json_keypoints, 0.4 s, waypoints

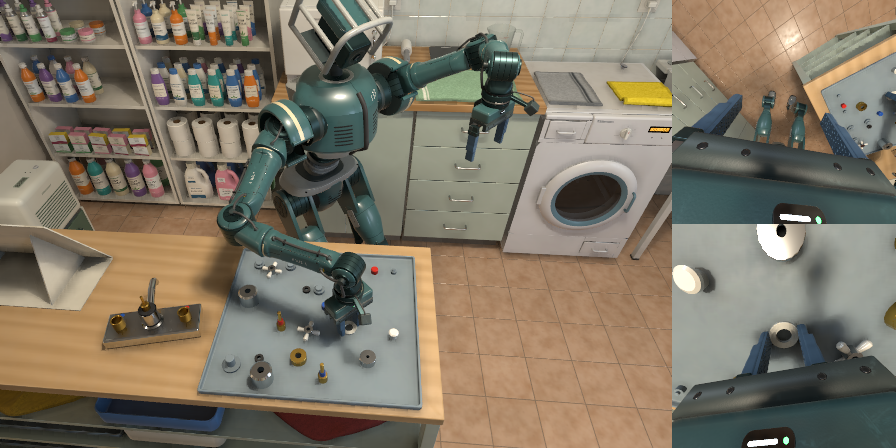R 498 -381 878, 0 0 -100, -8 -100 0, 37. L 494 86 1191, 0 0 -100, 0 -100 0, 110. Base. Camera 995 -834 1837, -56 48 -68, 66 75 -2
{"right": {"points": [498.8, -381.2, 998.4, 500.6, -352.6, 878.4, 496.1, -409.7, 878.4]}, "left": {"points": [494.3, 86.4, 1311.5, 494.3, 21.4, 1191.5, 494.2, 151.4, 1191.5]}, "base": [0.0, 0.0, 0.000]}

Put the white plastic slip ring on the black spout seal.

{"right": {"points": [478.7, -404.1, 1038.8, 479.0, -382.1, 918.8, 475.6, -425.8, 918.8]}, "base": [0.1, 0.1, 0.000]}
